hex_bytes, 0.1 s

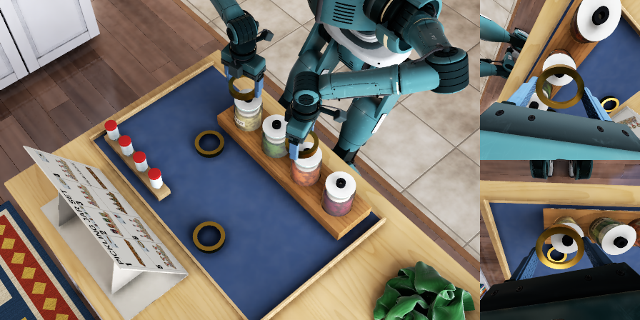R -21 1309 1098, 0 100 0, 82 0 -58, 83. L 125 1302 905, 0 100 0, -47 0 -88, 84. Base. Camera 1497, -2 84 55, 100 2 0

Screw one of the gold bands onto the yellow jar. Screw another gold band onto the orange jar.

7E58338228068085D75918417F583180080080057B800800800
